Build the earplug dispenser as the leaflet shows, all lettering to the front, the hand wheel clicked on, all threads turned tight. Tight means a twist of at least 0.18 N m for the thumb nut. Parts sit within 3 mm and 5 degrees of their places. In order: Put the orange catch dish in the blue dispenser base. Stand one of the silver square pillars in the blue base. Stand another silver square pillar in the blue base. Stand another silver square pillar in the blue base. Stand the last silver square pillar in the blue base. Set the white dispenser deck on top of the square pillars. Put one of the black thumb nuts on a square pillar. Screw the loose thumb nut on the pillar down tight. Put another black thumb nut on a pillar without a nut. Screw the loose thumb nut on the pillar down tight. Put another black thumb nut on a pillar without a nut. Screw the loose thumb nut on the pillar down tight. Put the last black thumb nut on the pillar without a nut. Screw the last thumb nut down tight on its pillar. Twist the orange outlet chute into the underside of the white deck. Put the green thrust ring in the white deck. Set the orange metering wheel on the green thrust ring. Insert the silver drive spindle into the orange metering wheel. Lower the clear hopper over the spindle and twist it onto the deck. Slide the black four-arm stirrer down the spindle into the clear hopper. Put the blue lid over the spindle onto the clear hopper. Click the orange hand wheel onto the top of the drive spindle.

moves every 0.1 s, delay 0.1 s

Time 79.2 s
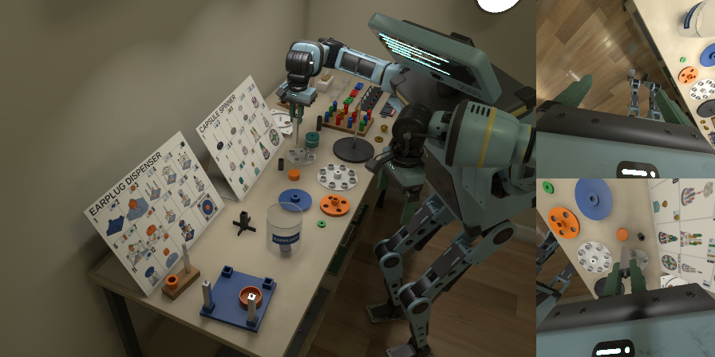C538 R523702574500600501410499545015e551669643 L573675445500600500476500597110e645618414

R494497455500498500500e481485465
R495496467499498500500
R497499479
R499500490
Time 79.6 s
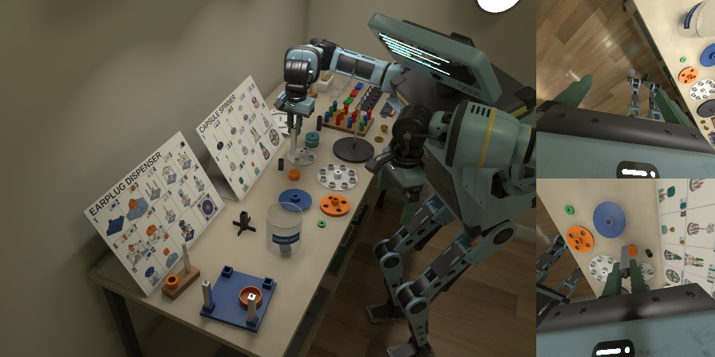C538 R521701559500600500409500543015e545665631 L573675445500600500476500597110e645618414

hold
hold
hold
B501502500
B503506500
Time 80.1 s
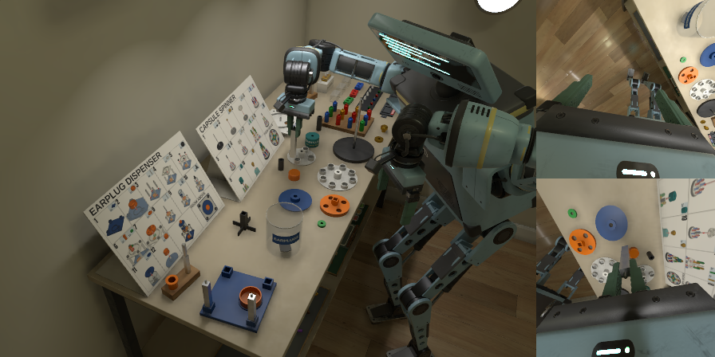C538 R521701558499600500409500542015e545665630 L573675445500600500476500597110e645618414

B505511500
B508516500
B510522500
R499500499 B512527501
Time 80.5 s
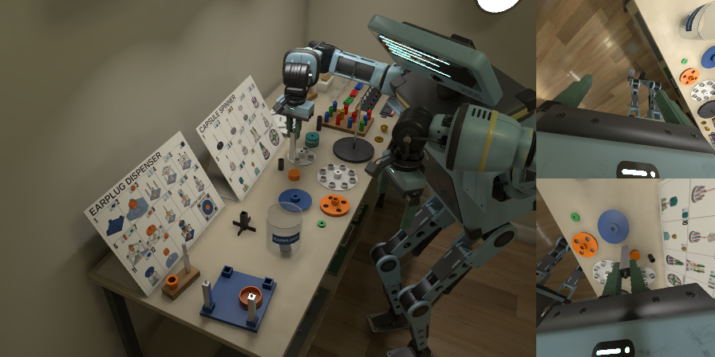C538 R521701554499600500409500542015e544665625 L572675441500600500476500597110e644618410

B514530501
B516533500
B517535500
B517536501
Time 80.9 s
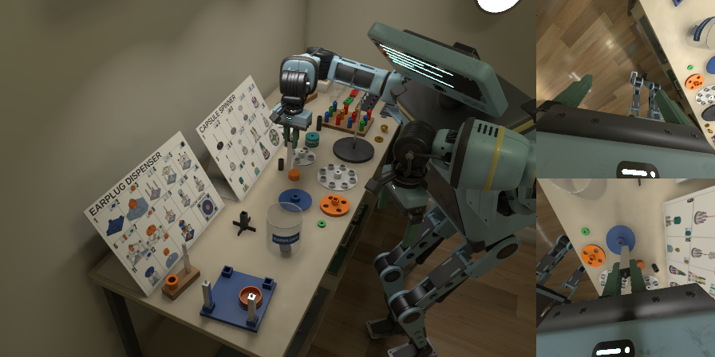C538 R517701538500600500409500542015e540665607 L569675425500600500476500597110e640618392

B516536501
B516535500
B516533500
B514530500
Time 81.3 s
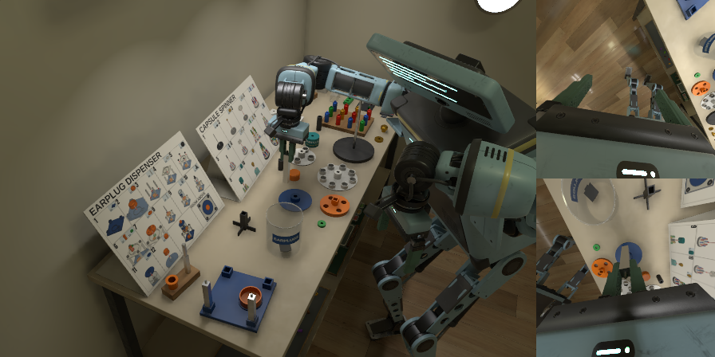C538 R515701523500600500409500542015e538665594 L567675409500600500476500597110e638618379

B512526501
B510522501
B508517500
B506512500
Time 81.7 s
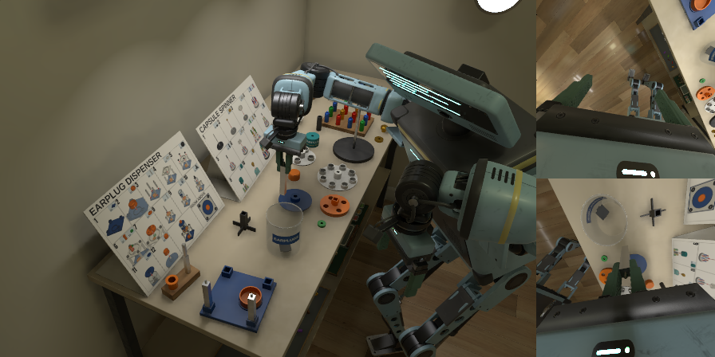C538 R512701509500600500409500542015e535665579 L564675395500600500475500597110e636618364

hold
hold
hold
hold
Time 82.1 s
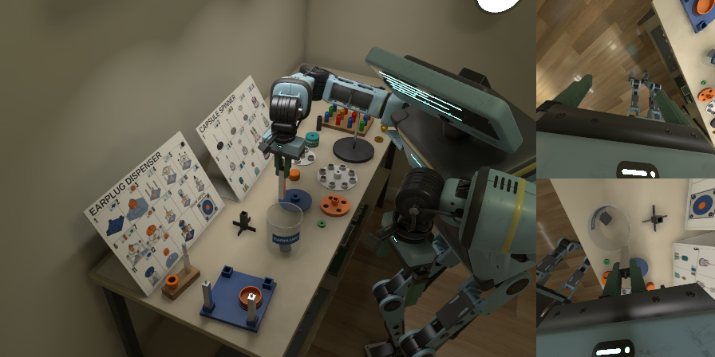C538 R511702506500600500409500542015e535665578 L564676393500600500475500597110e636618363

hold
R499500497
R498500489
R496499478500499500500
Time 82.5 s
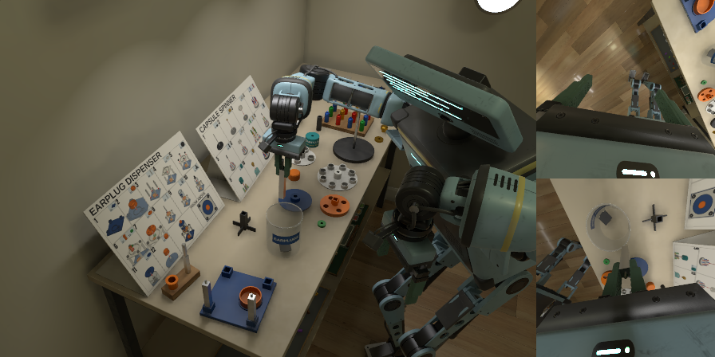C538 R511701506500600500409500542015e534664576 L564675393500600500475500597110e636618363

R493499462500498500500
R490499451500497500500
R490501446500497500500
R490504447500497500500
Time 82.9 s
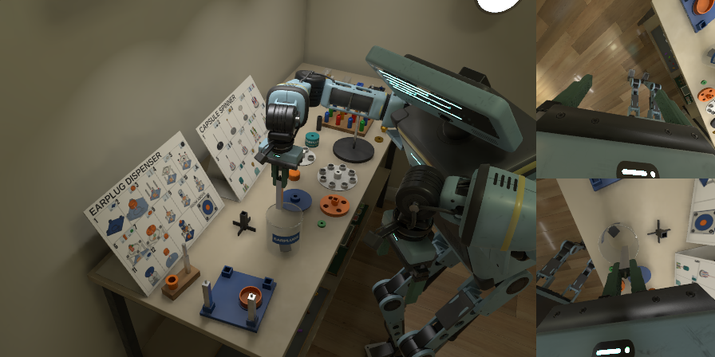C538 R508701488500600500408500539015e529663558 L564675393500600500475500597110e636618363

R490510448500497501500
R490517449499497501500
R490525452499498501500
R491531456500498500500
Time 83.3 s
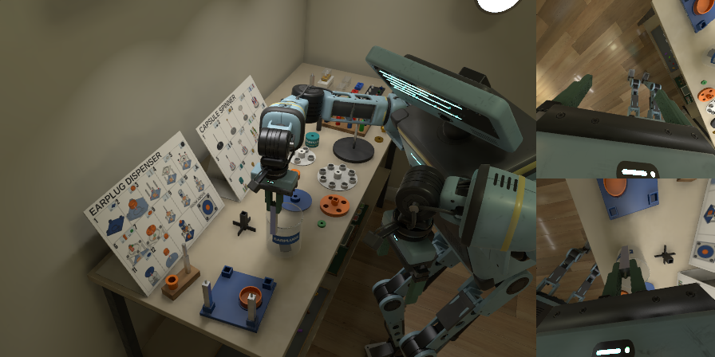C538 R504707466501600500406500535015e529666535 L564675393500600500475500597110e636618363

R493535463500498501500
R494536471499498501500
R495529480
R497519488
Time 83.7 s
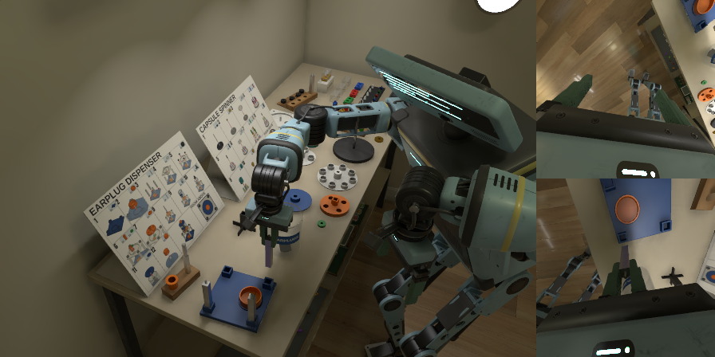C538 R502721451501600500405500533015e531673521 L564675393500600500475500597110e636618363

R499509495
hold
hold
R500500500
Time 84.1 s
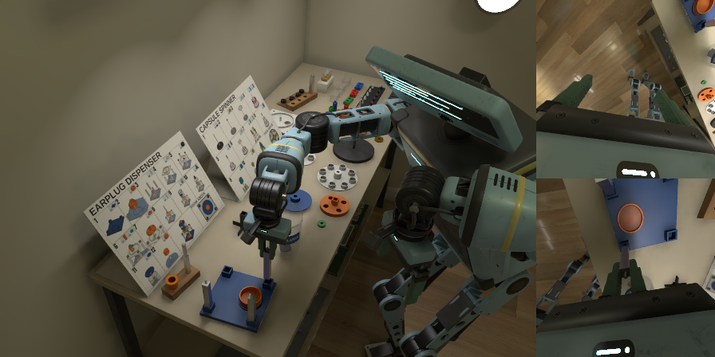C538 R501725449500600500405500532015e531674520 L564675393500600500475500597110e636618363

hold
R500502500
R501506499
R502508499
R501508499
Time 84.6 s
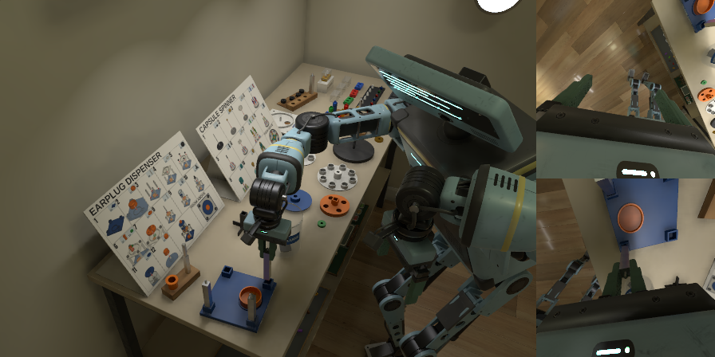C538 R501726449500600500405500533015e531675520 L564675393500600500475500597110e636618363

R500506500
hold
hold
hold
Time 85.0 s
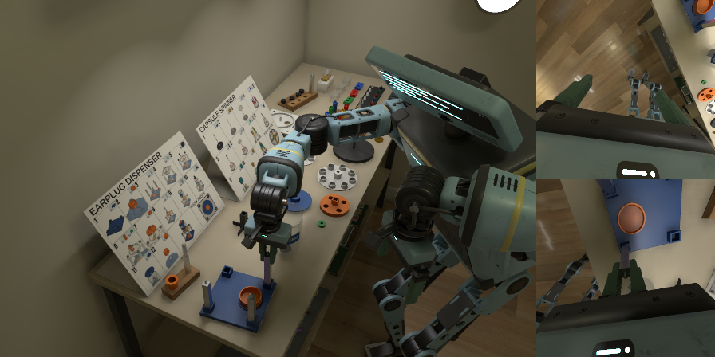C538 R501729449500600500405500533015e531676520 L564675393500600500475500597110e636618363

R500501500
R500503501500499500500
R500505501
R500506500
R500506500
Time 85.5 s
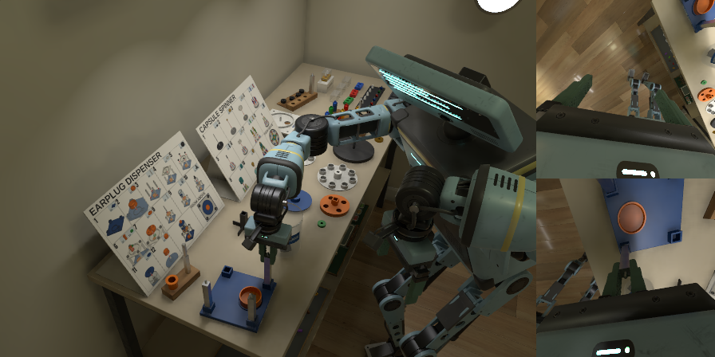C538 R501730449500600500405500532015e531677520 L564675393500600500475500597110e636618363

R500506500
R500505500
R500505500
R500506500
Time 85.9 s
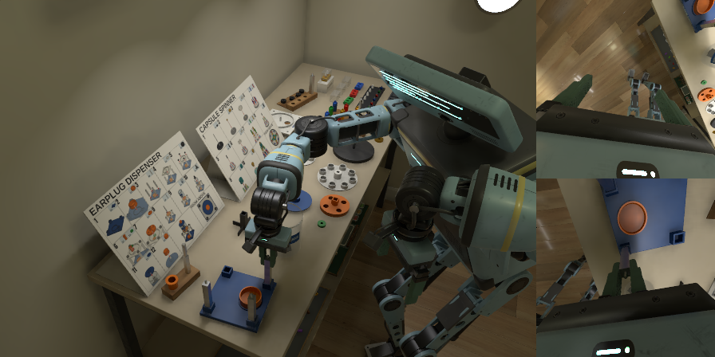C538 R502733449500600500405500532015e531678520 L564675393500600500475500597110e636618363

R500506500
R500506500
R500504500
R500500500
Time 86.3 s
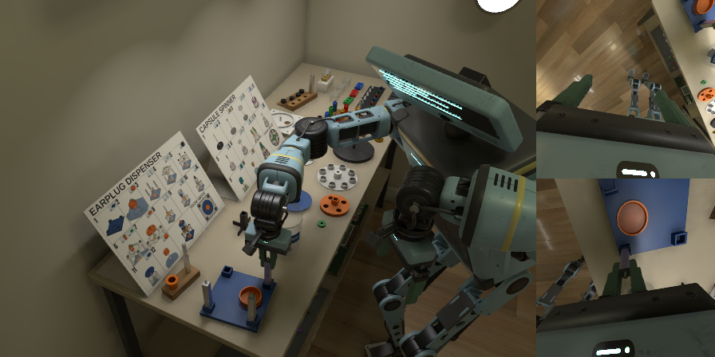C538 R502735449500600500405500532015e531679520 L564675393500600500475500597110e636618363

hold
hold
hold
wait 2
R500500500500500500513
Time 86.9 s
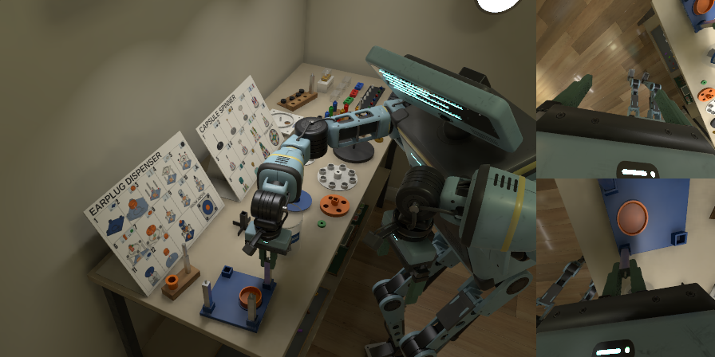C538 R502734449500600500405500532015e531679520 L564675393500600500475500597110e636618363

hold
hold
hold
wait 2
R500490500
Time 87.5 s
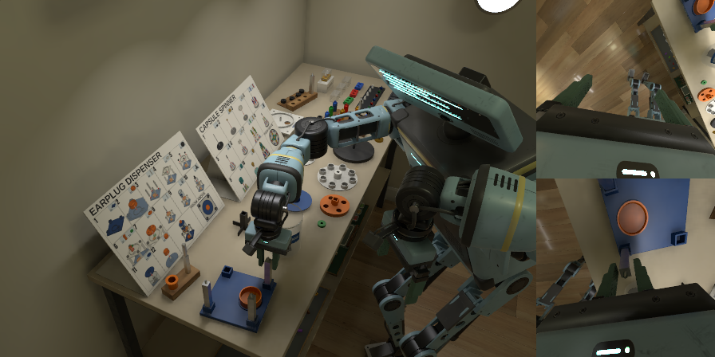C538 R502734449500600500405500532028e531679520 L564675393500600500475500597110e636618363

R500479501
R500466502
R501461507500501500506
R504475523
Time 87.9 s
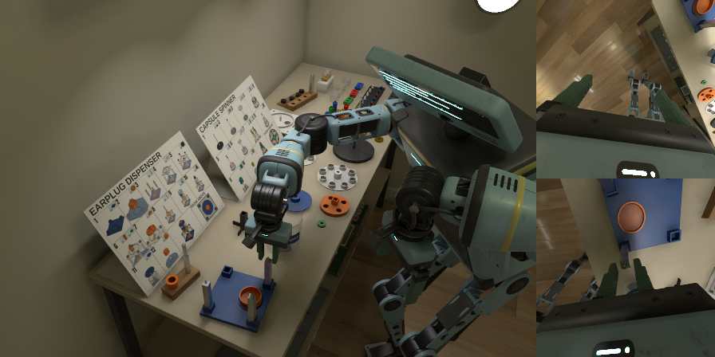C538 R502724450500600500405500532028e531672522 L564675393500600500475500597110e636618363

R507495540501502500500
R508504549501503500500
R509504550500503500500
R510504550500502499500
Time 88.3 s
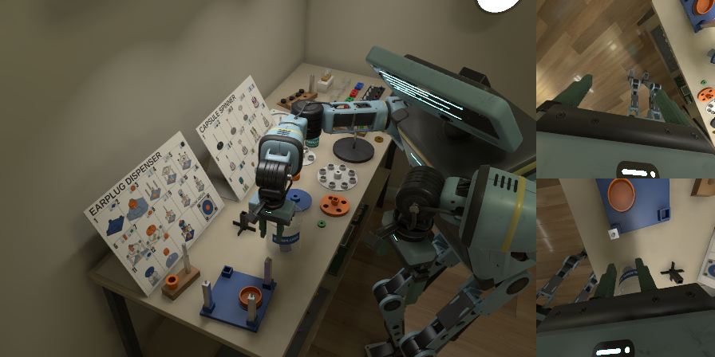C538 R504721467499600500406499535034e527673543 L564675393500600500475500597110e636618363

R510504550500502499500
R510504550500503499500
R510504550501503499500
R509503547501502499500
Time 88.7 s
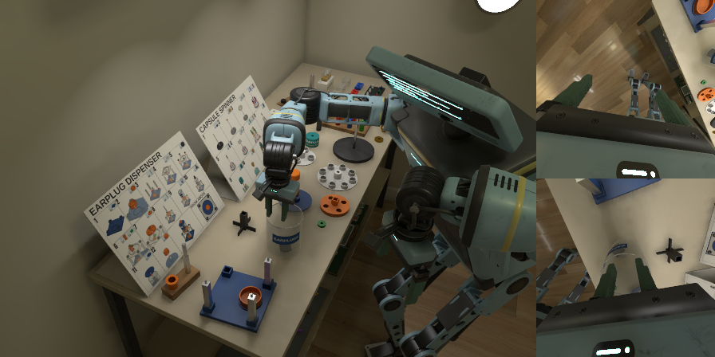C538 R508722488499600500408499539034e530674565 L564675393500600500475500597110e636618363

R508503541500502499500
R506502530500502500500
R503502520
R501501509
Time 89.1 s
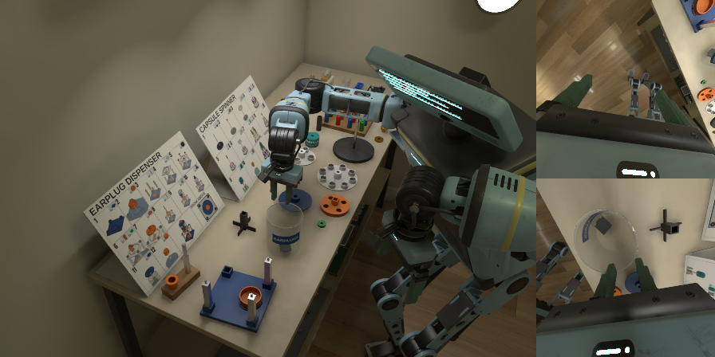C538 R511723504499600500409499541034e534675578 L564675393500600500475500597110e636618363

hold
hold
hold
B499497500
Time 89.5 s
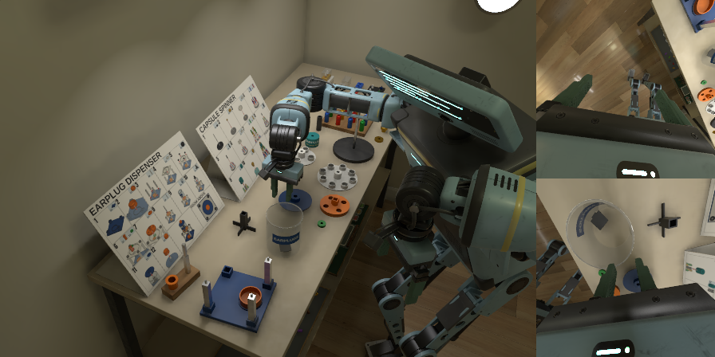C538 R511723505499600500409499541034e534676579 L564675393500600500475500597110e636618363

B496492500
B493486500
B491481499
B489476499
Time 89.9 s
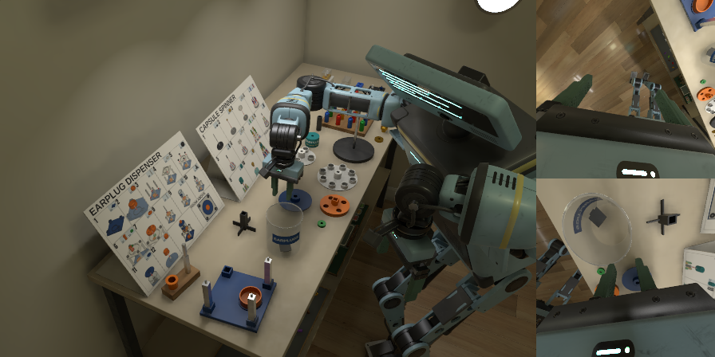C538 R512723510499600500409499541034e535675584 L565676398500600500475500597110e637618369

R500500501 B487471499
B486468499
B485466499
B484465499
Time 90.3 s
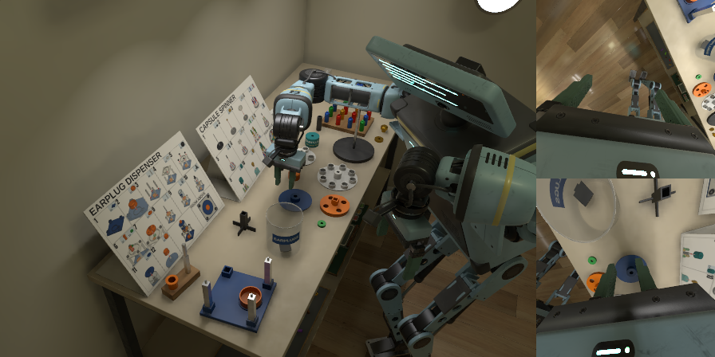C538 R514723522499600500409499542034e537675595 L566676410500600500476500597110e638618379

B484464499
B484464499
B484466499
B485468498
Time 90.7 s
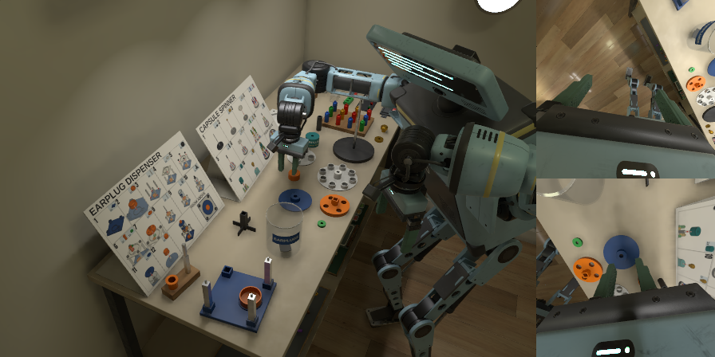C538 R517723542499600500409499542034e541675616 L569675429500600500476500597110e641618400

B487471499
B489475499
B491480499
B493485499
